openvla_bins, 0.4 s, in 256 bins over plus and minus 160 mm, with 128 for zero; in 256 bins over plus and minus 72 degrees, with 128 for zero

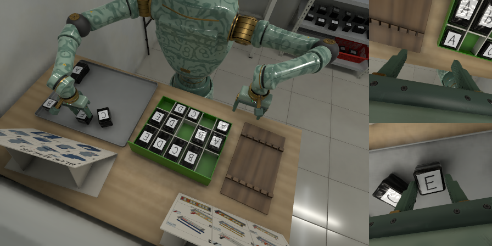R -462 -44 943, -5 49 87, -97 -24 8, 56. L 251 -43 841, -4 49 87, -93 -34 15, 89. Base. Camera 880, 4 -49 -87

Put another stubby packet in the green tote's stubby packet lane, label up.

153 103 92 128 129 129 122 128 128 128 128 128 128 206 128 128 128
